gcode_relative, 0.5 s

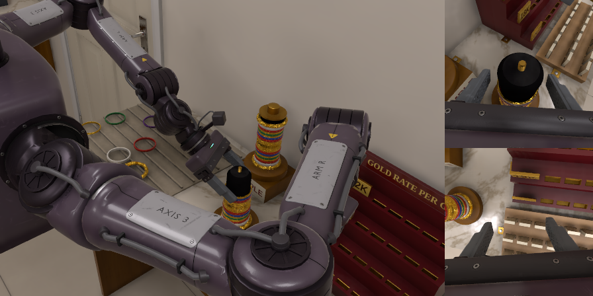R 474 -345 168, 19 20 -96, 21 -97 -16, 78. L 462 -144 136, 36 -67 -64, -88 -47 0, 83. Base. Camera -62 -659 797, 54 59 -61, 76 -65 5

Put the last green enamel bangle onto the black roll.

T2 G91 G1 X-10.6 Y21.2 Z-0.8 A0.0 B0.0 C0.0 S83.6
